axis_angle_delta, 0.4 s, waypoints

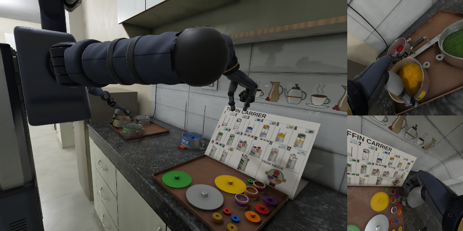R 549 -405 317, 0 0 -100, 87 -50 0, 17, tips 16 24 125, 15 69 126, 6 43 74, -10 40 66, -21 39 59. L 488 535 62, 4 0 -100, -100 3 -4, 96, tips 16 24 117, 22 -117 118, 4 -116 120, -12 -113 117, -28 -107 100. Base. Camera -26 -742 426, 61 76 -23, 78 -62 4

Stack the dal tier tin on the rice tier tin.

right position: -0.1 -0.2 0.0; rotation: 0.68 -0.73 0.02 0.1; gripper: 1.7; thumb: 0.0 0.0 0.0; index: 0.0 0.0 0.0; middle: 0.0 0.0 0.0; ring: 0.0 0.0 0.0; little: 0.0 0.0 0.0
left position: 0.7 -5.2 7.6; rotation: 0.88 0.14 -0.45 0.1; thumb: -0.4 -1.3 0.4; index: -0.2 2.3 0.7; middle: 0.1 1.2 0.3; ring: 0.1 0.6 0.2; little: 0.0 0.0 0.0
base: 0.0 0.0 0.0
